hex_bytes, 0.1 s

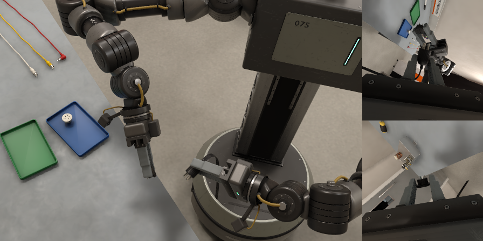R -28 906 477, 23 66 -71, 12 71 70, 29. L 85 851 458, -84 26 48, -33 -94 -7, 24. Camera 1095, 4 82 56, 100 -5 0

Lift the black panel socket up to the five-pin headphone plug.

7A377C8367B47D4728FE881D7FD80C800800800FFF
